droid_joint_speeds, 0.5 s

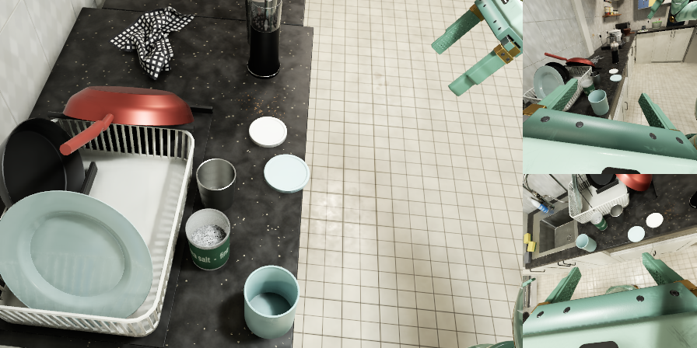R joints 70 69 -11 144 -130 133 20, 332 -274 1283, 60 20 -77, 5 -97 -22, 110. L joints 27 67 -22 128 132 -43 124, 408 153 1191, 32 -93 -19, -90 -23 -37, 110. Torso joints 395. Camera 561 341 1806, 4 -59 -81, -99 -10 3

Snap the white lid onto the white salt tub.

[-0.54, 0.11, 0.25, -0.02, -0.02, -0.36, -0.05, 0.10, 0.00, 0.00, 0.00, 0.00, 0.00, 0.00, 0.00, 0.00, 0.000]
